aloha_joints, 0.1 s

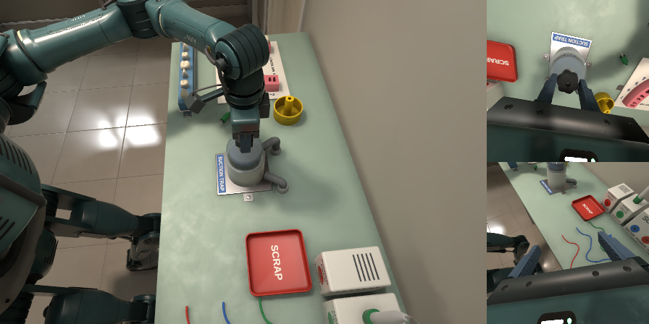R joints -11 43 42 144 -83 90 -39, 315 -258 161, 49 63 -60, 87 -41 28, 110. L joints 92 28 -80 84 -89 102 -126, 513 126 148, 0 1 -100, 4 100 1, 40. Torso joints 363. Base. Camera 490 -208 609, 3 51 -86, 100 -9 -2
[1.614, 0.487, -1.388, 1.460, -1.557, 1.785, -2.201, 0.37, -0.195, 0.756, 0.737, 2.507, -1.453, 1.571, -0.676, 1.00, 0.363, 0.000, 0.000, 0.000]

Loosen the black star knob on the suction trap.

[1.614, 0.487, -1.387, 1.465, -1.560, 1.782, -1.690, 0.28, -0.195, 0.756, 0.738, 2.507, -1.452, 1.571, -0.676, 1.00, 0.363, 0.000, 0.000, 0.000]
